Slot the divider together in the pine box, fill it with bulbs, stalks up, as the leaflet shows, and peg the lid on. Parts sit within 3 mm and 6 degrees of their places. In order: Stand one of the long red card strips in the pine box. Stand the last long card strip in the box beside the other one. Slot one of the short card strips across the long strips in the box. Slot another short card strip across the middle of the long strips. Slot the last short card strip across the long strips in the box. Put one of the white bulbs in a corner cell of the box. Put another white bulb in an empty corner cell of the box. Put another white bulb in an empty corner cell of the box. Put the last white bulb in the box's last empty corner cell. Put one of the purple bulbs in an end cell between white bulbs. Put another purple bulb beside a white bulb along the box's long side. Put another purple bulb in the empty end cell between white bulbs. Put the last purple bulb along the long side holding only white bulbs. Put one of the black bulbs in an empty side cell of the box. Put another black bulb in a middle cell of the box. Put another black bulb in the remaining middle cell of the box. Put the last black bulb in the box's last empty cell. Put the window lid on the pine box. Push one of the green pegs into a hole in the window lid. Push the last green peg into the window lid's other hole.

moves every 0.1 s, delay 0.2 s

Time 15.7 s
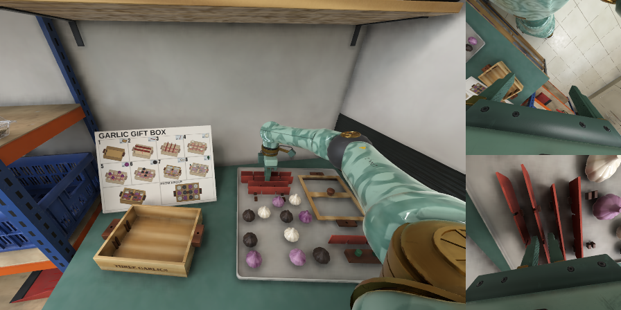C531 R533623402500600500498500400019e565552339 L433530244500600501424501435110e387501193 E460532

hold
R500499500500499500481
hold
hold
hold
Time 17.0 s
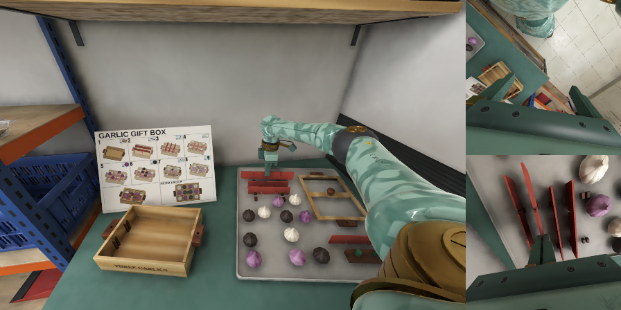C531 R532613401500600500499500400002e568547338 L433530244500600501424500435110e387501193 E460532

R465486467500498500500
R461492464499498500500
R459495462499497500500
R459495463
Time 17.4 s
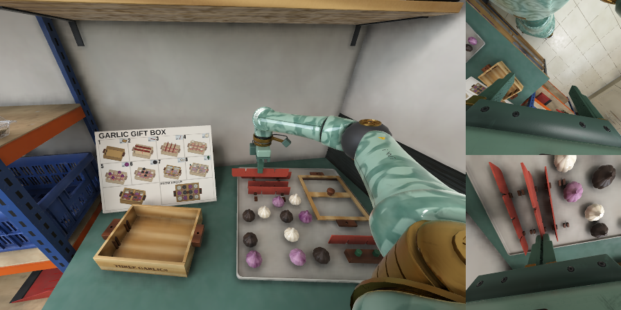C531 R519606388501600501501501400002e571544338 L433530244500600501424500435110e387501193 E460532

R458495464499498501500e487493504
R458497464499497500500
R457498465499497500500
R456498467
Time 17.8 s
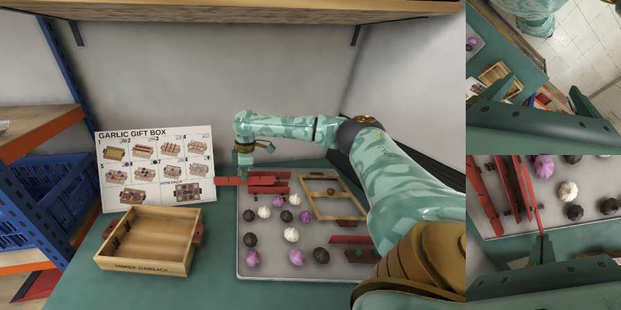C531 R502604373500600501504501400002e566541339 L433530244500600501424500435110e387501193 E460532

R454498470500498501500
R454500471500497501500
R453501472
R452502474500498500500
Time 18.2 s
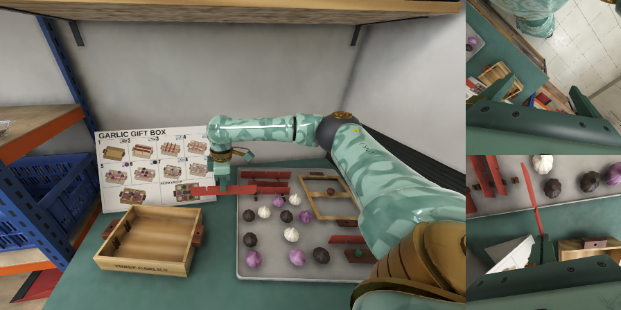C531 R484604360500600500508500400002e553541342 L433530244500600501424500435110e387501193 E460532

R451502476500497500500
R452503477
R451504478500498501500e454499493
R451504479500498501500
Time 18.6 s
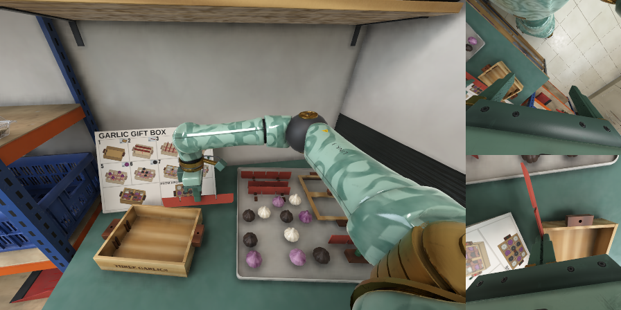C531 R463605350501600500511500401002e534541341 L433530244500600501424500435110e387501193 E460532

R452503479501497501500
R456504480
R466502485
R478501491500499501500
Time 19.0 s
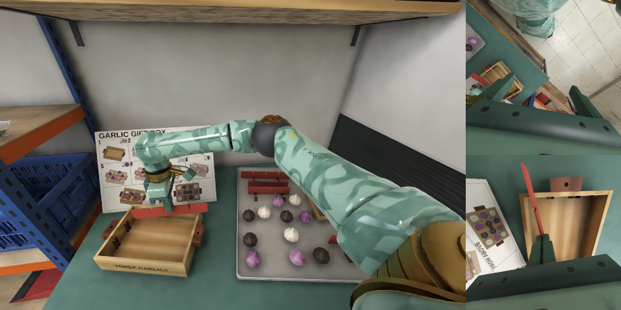C531 R444607341501600500514500401002e515542336 L432530244500600501424500435110e387501193 E460532

R489502496
R497503499
R500502500
R501501500
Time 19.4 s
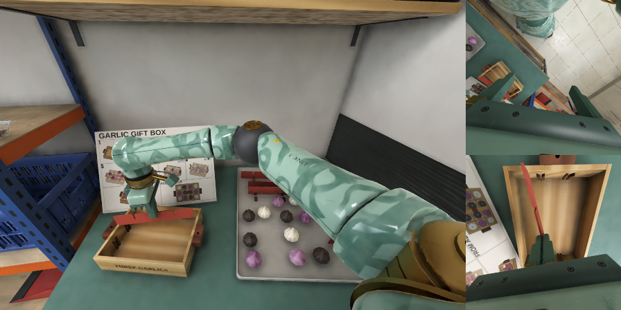C531 R437608339500600500515500401002e509543333 L432530244500600501424500435110e387501193 E460532

hold
hold
hold
R501502502
R502505503500501500500
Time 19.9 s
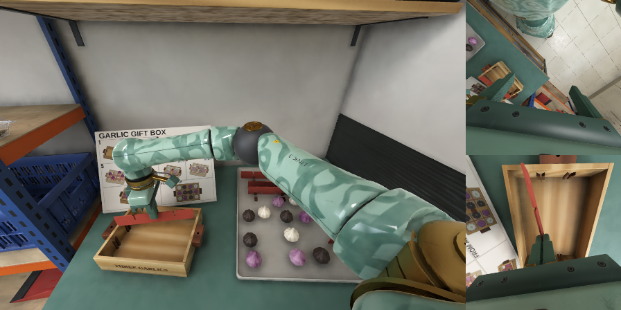C531 R437609339500600500515500401002e509544333 L432530244500600501424501435110e387502193 E460532

R501507502500503500500
R501507500501506500500
R500506499501510500500
R501505499500513500500
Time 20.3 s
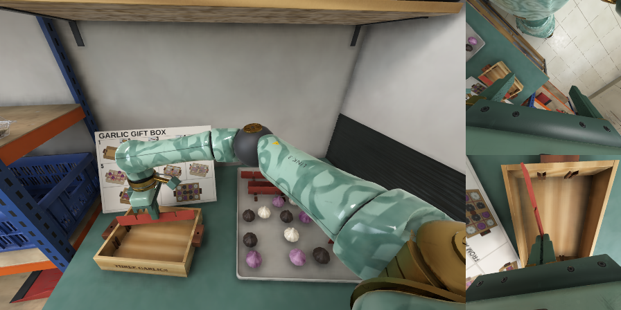C531 R438611340500600500510500401002e509545333 L432530244500600501424501435110e387502193 E460532

R500507500500512500500
R500510500500508500500
R500514499
R501516500500501500500
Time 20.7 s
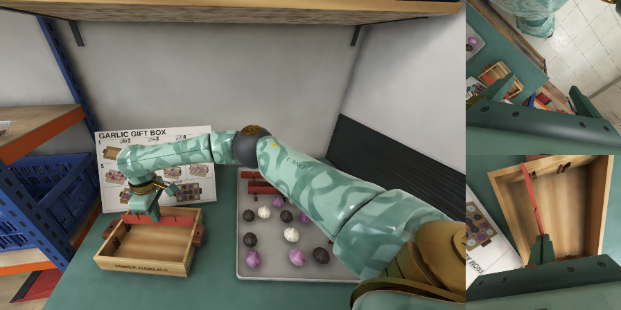C531 R438615340501600500494500400002e508546333 L432530244500600501424501435110e387501193 E460532

R501516500
R501514500
R500511499
R500508499
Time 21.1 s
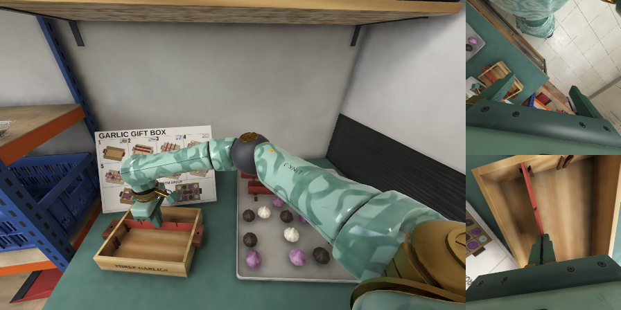C531 R438621340501600500494500400002e508550332 L432530244500600501424501435110e387501193 E460532

R500504500
hold
hold
R501500500500500500511
hold
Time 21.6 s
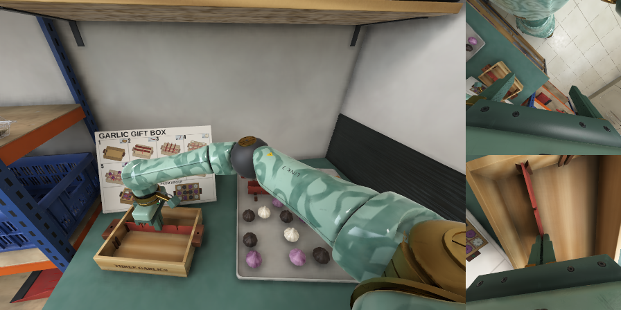C531 R438623340501600500494500400002e507551332 L432530244500600501424501435110e387502193 E460532

hold
hold
R500495500
R500486500
